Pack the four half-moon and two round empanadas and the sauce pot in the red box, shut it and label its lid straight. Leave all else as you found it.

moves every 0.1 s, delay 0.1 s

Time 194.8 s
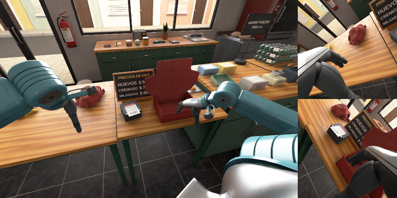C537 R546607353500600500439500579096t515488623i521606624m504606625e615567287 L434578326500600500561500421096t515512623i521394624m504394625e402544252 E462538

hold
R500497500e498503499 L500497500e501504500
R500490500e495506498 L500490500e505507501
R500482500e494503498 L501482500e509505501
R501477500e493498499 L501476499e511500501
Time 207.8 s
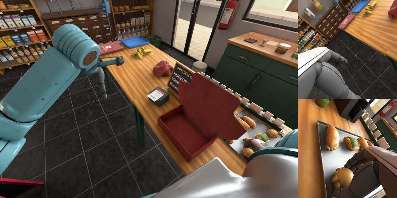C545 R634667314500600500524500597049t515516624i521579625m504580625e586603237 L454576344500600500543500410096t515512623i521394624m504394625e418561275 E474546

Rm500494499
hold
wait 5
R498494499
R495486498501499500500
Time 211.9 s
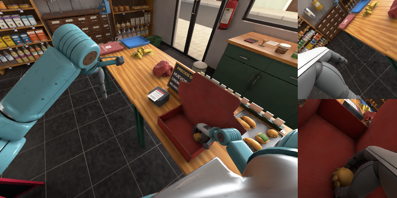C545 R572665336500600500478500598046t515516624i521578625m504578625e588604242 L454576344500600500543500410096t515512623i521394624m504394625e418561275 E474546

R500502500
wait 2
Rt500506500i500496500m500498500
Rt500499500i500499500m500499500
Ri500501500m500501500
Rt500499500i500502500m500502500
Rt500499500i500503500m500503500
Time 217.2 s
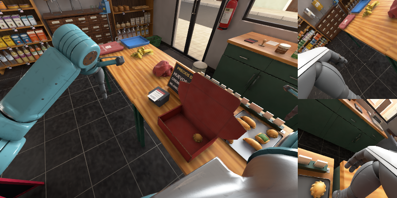C545 R686627342500600500600500505059t515510624i521584625m504584625e617573282 L454576344500600500543500410096t515512623i521394624m504394625e418561275 E474546

R500515500e495522503 L500516500e508527502
R500522500e494529504 L500522501e509534502
R500526501e493529505 L500526501e508535501
R500526500e494527505 L500526500e507533501
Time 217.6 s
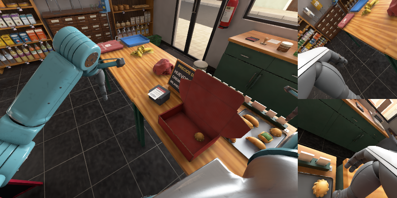C545 R686627341500600500600500505059t515510624i521584625m504584625e616574282 L454577342500600500543500410096t515512623i521394624m504394625e421564274 E474546

R500521500e496525504 L500522500e505529502
R500520500e496525503 L500521500e505527503
R500520500e497524503 L500520500e505527503
R500521500e496524503 L500521500e505528503
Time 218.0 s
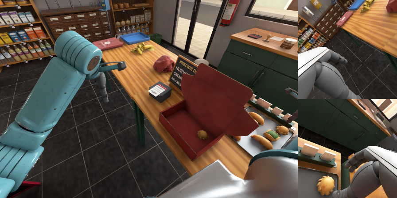C545 R687628339500600500600500505059t515510624i521584625m504584625e615576282 L455578341500600500543500410096t515512623i521394624m504394625e425568273 E474546

R500521500e496524504 L500520500e506528503
R500520500e495525504 L500520500e505526503
R500516500e496524504 L500515500e499519505
R500509500e497520503 L500508499e495510506
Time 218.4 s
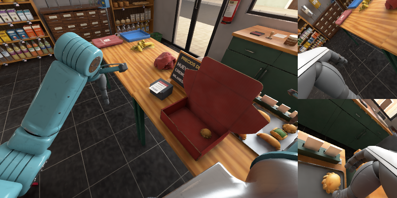C545 R688628337500600500600500505059t515510624i521584625m504584625e614578281 L456578338500600500543500410096t515512623i521394624m504394625e428571272 E474546

Re498510502 L500502499e496502504
R500500500
hold
hold
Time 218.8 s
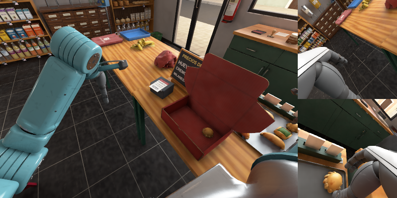C545 R689626336500600500600500505059t515510624i521584625m504584625e613580281 L457575337500600500543500410096t515512623i521394624m504394625e427570273 E474546

hold
R500503500500502500500t500498500i501501500m500502500
R500505500500506500500 L500500500
R501509502500510500500t500499500m500501500
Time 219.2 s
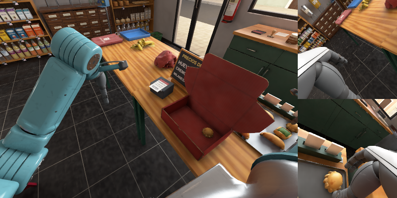C545 R689627336500600500600500503060t515509624i521584625m504585625e613580282 L457575337500600500543500410096t515512623i521394624m504394625e427571273 E474546

R501513503500512500500i500501500
R501517502500512500500
R501520501500510500500
R500521500500506500500
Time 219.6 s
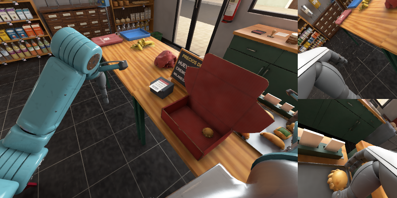C545 R689633336500600500599500486061t515508624i521585625m504585625e612577288 L457575337500600500543500410096t515512623i521394624m504394625e427571273 E474546

R500518500
R500511500
hold
hold
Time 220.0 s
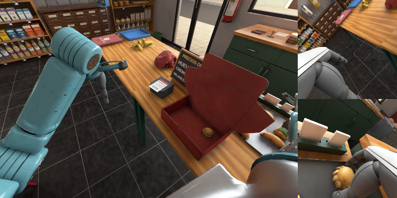C545 R689639336500600500598500482061t515508624i521585625m504585625e611573294 L457575337500600500543500410096t515512623i521394624m504394625e427571273 E474546

hold
Rt500506500i500495500m500495500
hold
Ri500495500m500495500
Rt500504500i500495500m500495500
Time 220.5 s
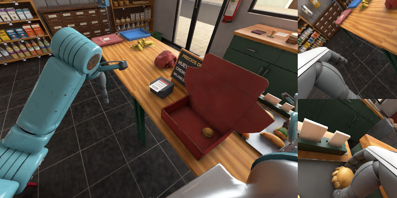C545 R690639337500600500598500482054t515512624i521582625m504581625e611573294 L457575337500600500543500410096t515512623i521394624m504394625e427571273 E474546

Rt500504500i500495500m500495500
Rt500499500i500495500m500501500
Rt501500500i500499500m501500500
Rt500505500i500498500m500499500
Rt501511499i500495499m500496499
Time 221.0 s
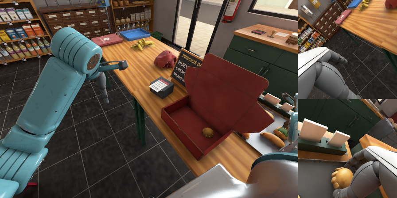C545 R690639337500600500598500482051t515512624i521579625m504579625e611573294 L457575337500600500543500410096t515512623i521394624m504394625e427571273 E474546

Rt500513498i500493499m500496499
hold
Rt500512498i499492499m500495499
Rt500511499
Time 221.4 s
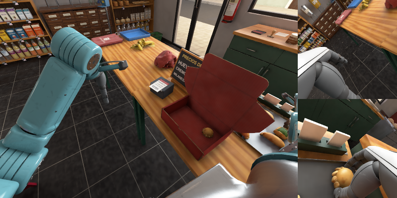C545 R689639337500600500598500482047t515516624i521578625m504578625e611573294 L457575337500600500543500410096t515512623i521394624m504394625e427571273 E474546

Rm500494499
hold
hold
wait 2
R499499500e500498500 L500498500
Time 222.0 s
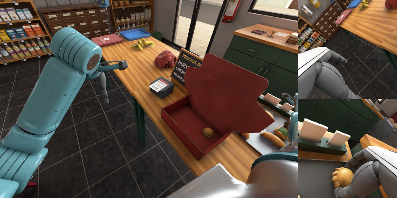C545 R689639337500600500598500482046t515516624i521578625m504577625e611573294 L457575337500600500543500410096t515512623i521394624m504394625e427571273 E474546

R499494500e500492500 L500492500e503494498
R500486500e501483500 L500484499e507488497
R501477500e501479498 L501478499e510484496
R500472500e502481494 L500473499e511480497
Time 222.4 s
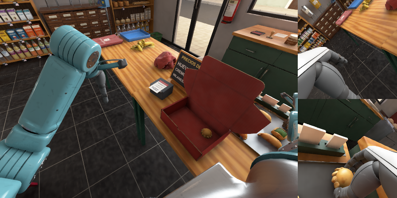C545 R689639338500600500598500482046t515516624i521577625m504577625e611574295 L456574338500600500543500410096t515512623i521394624m504394625e428572273 E474546

R500475500e502480496 L500476500e509481497
R500480500e501479499 L500480500e507482496
R500483500e500478501 L500484500e505484496
R500482500e500478500 L500483501e505483496
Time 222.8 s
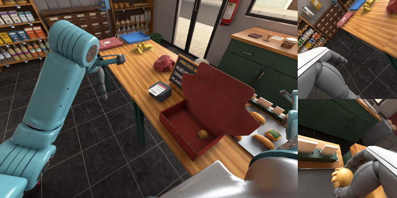C545 R688637340500600500598500482046t515516624i521577625m504577625e610574296 L455573340500600500543500410096t515512623i521394624m504394625e431572274 E474546

R500480500e501478499 L500481501e506483496
R500480500e500479499 L500481500e507483496
R500481499e500478501 L500482500e507484496
R499483500e500476502 L500483500e508484496
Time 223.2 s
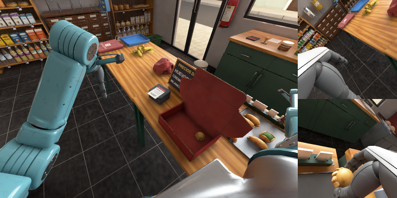C545 R687637342500600500598500482046t515516624i521577625m504577625e610573297 L454573342500600500543500410096t515512623i521394624m504394625e432573275 E474546

R500486500e499468509 L500487500e508487495
Re498475511 L500494500e507494495
R500497500 Le505499498
hold
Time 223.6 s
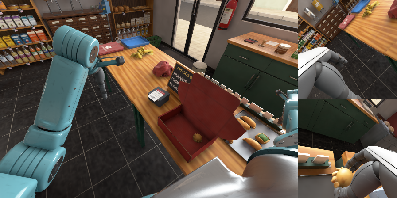C545 R686640343500600500598500482046t515516624i521577625m504577625e609568302 L454576344500600500543500410096t515512623i521394624m504394625e435574274 E474546

hold
L500499500
R500500500
R497501499500499500500
R493502496500497501500e502529469
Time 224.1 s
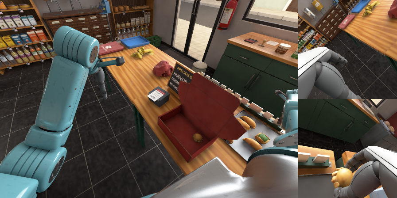C545 R686640343500600500598500482046t515516624i521577625m504577625e609568302 L454576344500600500543500410096t515512623i521394624m504394625e436575274 E474546

R487504490500494501500e504534459
R480506485501490502500t499511499i501493500m500496500
R474507481501487503500
R468508477500484504500
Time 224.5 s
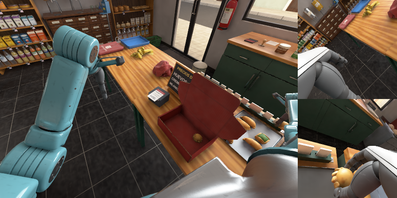C545 R680642339498600500600502491046t515516624i521577625m504577625e609582285 L454576344500600500543500410096t515512623i521394624m504394625e436575274 E474546

R464508475501482504500
R462508473501481503500
R461507472501481503500
R459507471501481503500
